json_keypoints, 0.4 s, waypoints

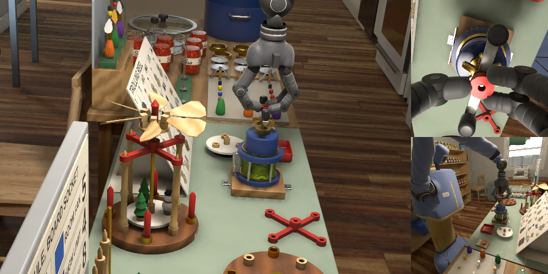R 661 87 203, 1 0 -100, -95 -32 0, 13, tips 0 -19 158, 15 16 159, -15 16 159. Base. Camera 643 1600 807, 9 -91 -41, -99 -13 7
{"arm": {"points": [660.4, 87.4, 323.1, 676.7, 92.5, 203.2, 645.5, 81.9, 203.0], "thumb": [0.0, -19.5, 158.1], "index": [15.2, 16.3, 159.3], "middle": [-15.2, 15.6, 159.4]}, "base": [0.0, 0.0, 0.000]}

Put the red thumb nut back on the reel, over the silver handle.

{"arm": {"points": [661.4, 85.4, 322.9, 671.0, 81.3, 203.0, 652.4, 89.3, 202.9], "thumb": [0.0, -12.6, 154.1], "index": [15.2, 10.4, 156.8], "middle": [-15.2, 9.6, 157.3]}, "base": [0.0, -0.1, 0.000]}
